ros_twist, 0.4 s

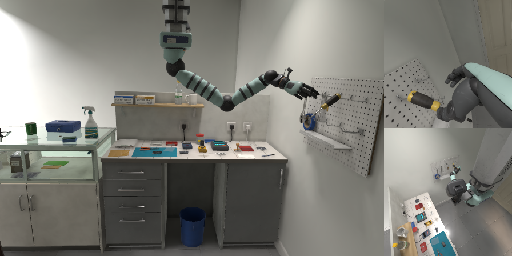R -303 -697 1415, -14 -85 -51, -99 11 9, 60, tips 14 10 124, 24 84 125, 5 84 125, -11 41 66, -27 38 59. Base. Camera -1527 -18 1514, 97 -6 -22, -5 -100 3

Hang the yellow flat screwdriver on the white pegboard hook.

twist: {linear: {x: 0.002, y: 0.045, z: 0.005}, angular: {x: 0.00, y: 0.00, z: 0.00}}
gripper: {position: 0.060}
thumb: {thumb_x: 0.000, thumb_y: 0.000, thumb_z: 0.000}
index: {index_x: 0.000, index_y: 0.000, index_z: 0.000}
middle: {middle_x: 0.000, middle_y: 0.000, middle_z: 0.000}
ring: {ring_x: 0.000, ring_y: 0.000, ring_z: 0.000}
little: {little_x: 0.000, little_y: 0.000, little_z: 0.000}
cmd_vel: {linear: {x: 0.000, y: 0.000}, angular: {z: 0.000}}
